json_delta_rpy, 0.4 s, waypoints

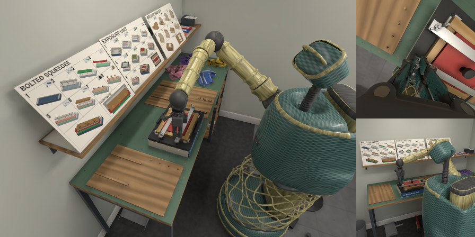R 648 28 167, 0 0 -100, -1 -100 0, 12. Camera 602 747 937, 5 -74 -68, -100 -8 2

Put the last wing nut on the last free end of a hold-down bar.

{"arm": {"position": {"x": -0.3, "y": -0.1, "z": -13.4}, "rotation": {"roll": 0.2, "pitch": 0.5, "yaw": 0.5}, "grip": 0.00}}
